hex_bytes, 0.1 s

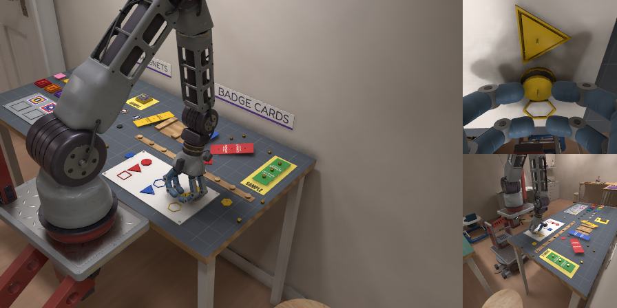R -101 836 939, -19 95 -25, 78 -1 -62, 24, tips 18 -21 131, 18 18 131, -18 13 129, -18 -14 129. Base. Camera 1657, 3 58 81, 100 -5 0

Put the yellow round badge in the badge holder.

8088018117FD80A803EE7800800800800800800800800800800800800800800800
